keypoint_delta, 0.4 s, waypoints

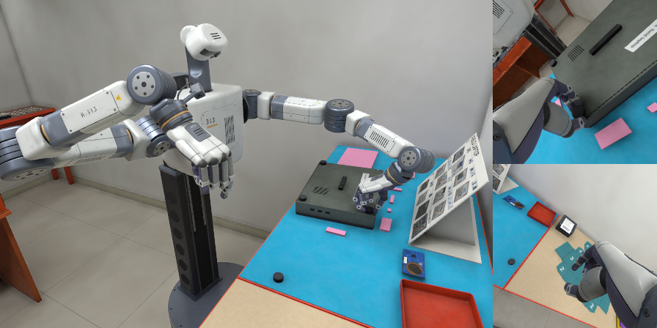R -76 292 530, 0 100 0, 86 0 -51, 15, tips 15 25 125, 15 68 125, 6 43 74, -10 41 66, -22 39 60. L 366 560 850, 0 100 0, 83 0 -55, 19, tips 17 -29 124, 24 -64 125, 6 -62 125, -10 -43 56, -22 -42 51. Base. Camera 628, -2 41 91, 100 5 0

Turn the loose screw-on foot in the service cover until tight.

R500499500t500501500i500500500m500500500r500500500l500500500 L499489501492500509510500492t500501500i500499500m500499500r500501500l500500500 B500500500
